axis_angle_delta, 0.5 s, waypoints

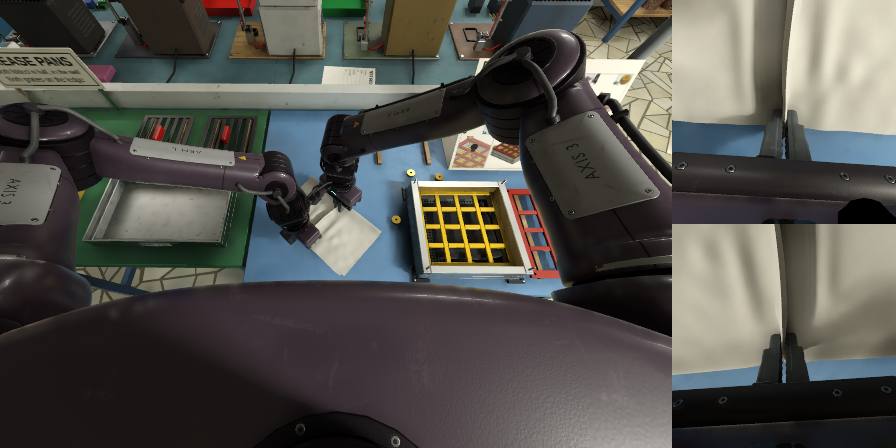R 476 -7 14, 0 1 -100, 68 73 1, 4. L 375 88 15, 6 -6 -100, -68 -73 0, 3. Base. Camera 117 2 668, 42 0 -91, 1 -100 0

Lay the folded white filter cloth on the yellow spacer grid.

right position: 0.0 -0.1 0.2; rotation: -0.48 0.81 -0.33 0.2; gripper: 0.0
left position: -0.1 0.0 0.1; rotation: 0.79 0.60 0.13 0.3; gripper: 0.0
base: 0.0 0.0 0.0
